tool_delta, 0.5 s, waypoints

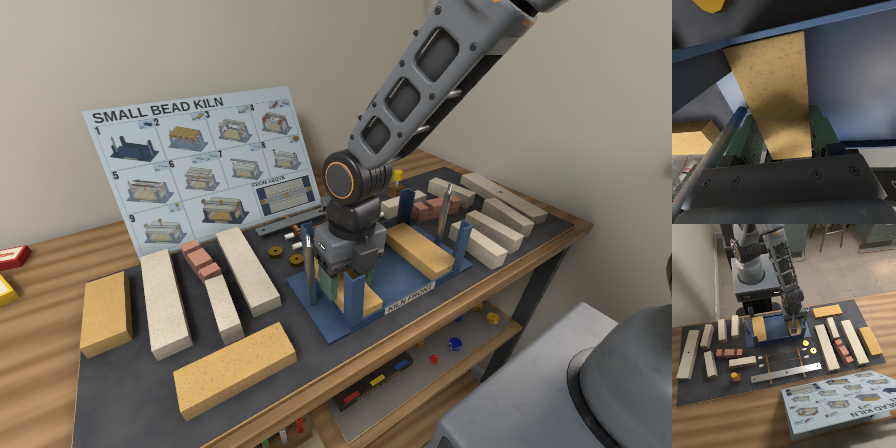R 11 361 356, -7 100 -5, 85 9 52, 56. Base. Camera 410, -1 57 82, 100 1 0

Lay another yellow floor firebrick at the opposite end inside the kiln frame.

R500500500500500500511 B500500500
